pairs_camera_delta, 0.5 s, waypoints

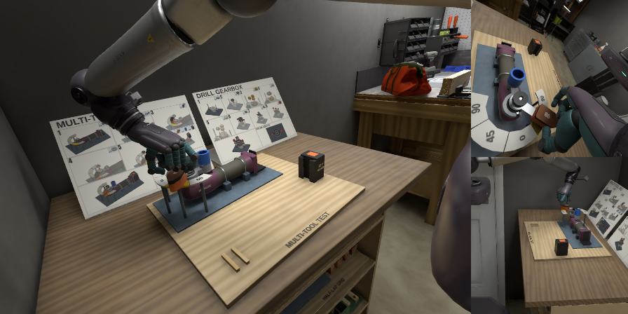R -140 42 529, 12 91 40, 99 -7 -12, 27, tips 16 18 107, 16 75 108, 6 43 70, -10 41 61, -22 40 55. Base. Camera 373, -12 -91 -40

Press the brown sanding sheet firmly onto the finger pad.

position x=-31 y=-2 z=-1 grip=-1 thumb thumb_x=+0 thumb_y=+1 thumb_z=+0 index index_x=+0 index_y=+0 index_z=+0 middle middle_x=+0 middle_y=+1 middle_z=+3 ring ring_x=+0 ring_y=+0 ring_z=+4 little little_x=+1 little_y=-1 little_z=+3 | base forward=+0 left=+0 turn_left=+0.0
